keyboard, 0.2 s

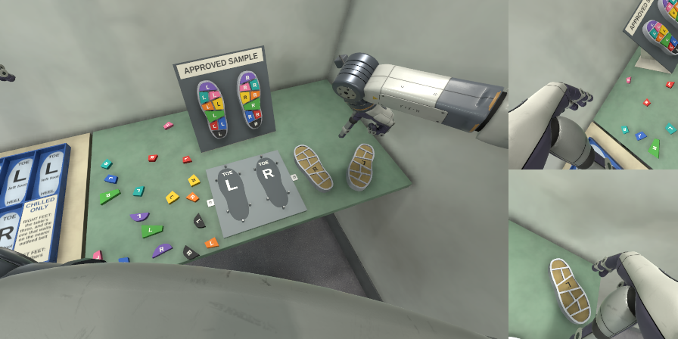R 306 481 436, -1 100 0, 99 1 15, 96, tips 15 -9 124, 24 104 125, 6 103 125, -10 40 66, -21 39 60. L -482 262 322, 0 100 0, -17 0 -99, 96, tips 15 12 123, 21 -106 124, 4 -106 125, -13 -107 122, -28 -104 102. Base. Head 10 57. Camera 668, 0 84 54, 100 0 0

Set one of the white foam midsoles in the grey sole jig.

R> d37 f44 s1 e14
